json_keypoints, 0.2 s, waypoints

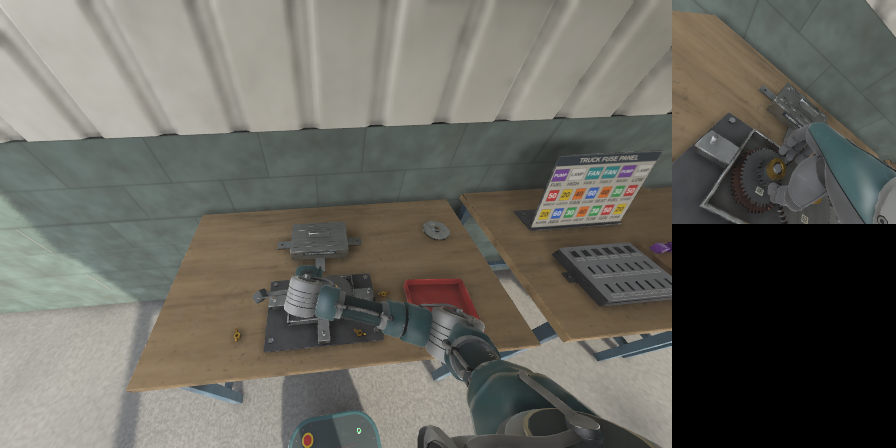R 467 34 918, 3 -1 -100, 100 -6 3, 43, tips 15 17 124, 21 76 126, 4 75 126, -12 76 122, -28 79 109. Base. Head -8 47. Camera 132 -14 1568, 67 -9 -73, -14 -99 0
{"arm": {"points": [463.3, 34.9, 1038.3, 435.6, 35.7, 917.4, 498.4, 32.1, 919.3], "thumb": [14.8, 17.4, 124.3], "index": [20.6, 75.7, 125.7], "middle": [4.0, 75.0, 125.7], "ring": [-12.5, 76.1, 121.6], "little": [-27.7, 78.9, 109.4]}, "base": [0.0, 0.0, 0.000], "head": [-0.141, 0.819]}

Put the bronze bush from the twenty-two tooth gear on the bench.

{"arm": {"points": [461.9, 35.3, 1027.1, 438.6, 35.8, 906.3, 492.9, 32.7, 908.0], "thumb": [14.8, 21.8, 124.3], "index": [20.6, 69.9, 125.7], "middle": [4.0, 69.2, 125.7], "ring": [-12.5, 71.2, 121.6], "little": [-27.7, 75.1, 109.4]}, "base": [-0.1, 0.0, 0.000]}
